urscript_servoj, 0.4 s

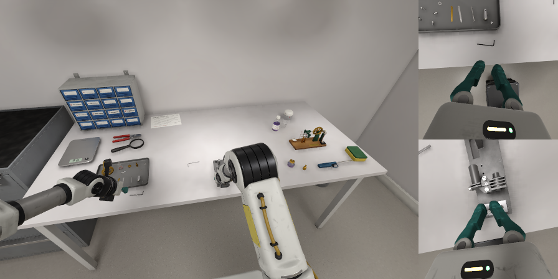R joints -9 45 -7 105 -10 -1 18, 568 -163 785, 53 -3 -85, -5 -100 1, 5. L joints 76 49 73 118 -66 30 17, 502 251 891, 48 -14 -86, -28 -96 0, 13. Torso joints 581. Camera 27 -13 1494, 76 -13 -64, -17 -99 0
servoj([-0.1582, 0.7783, -0.1238, 1.8278, -0.1714, -0.0175, 0.3167]) # right
rq_move(236) # right
servoj([1.3250, 0.8482, 1.2663, 2.0601, -1.1573, 0.5215, 0.2989]) # left
rq_move(209) # left
set_torso([0.581])

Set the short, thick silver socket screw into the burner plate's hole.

servoj([-0.1595, 0.7954, -0.1249, 1.8167, -0.1695, -0.0232, 0.3177]) # right
rq_move(242) # right
